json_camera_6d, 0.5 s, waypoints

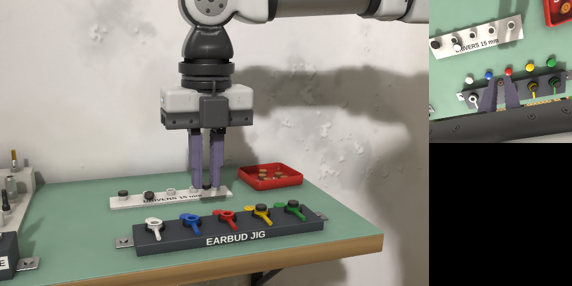R -11 46 539, -1 97 26, 96 -6 27, 14. Camera 240, 0 -97 -25
{"arm": {"position": [-0.011, 0.046, 0.539], "rotation": [-0.276, -0.253, 0.928, 0.961, -0.062, 0.269], "gripper": 0.014}}

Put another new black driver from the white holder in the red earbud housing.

{"arm": {"position": [0.017, 0.073, 0.509], "rotation": [-0.284, -0.251, 0.925, 0.959, -0.069, 0.275], "gripper": 0.010}}
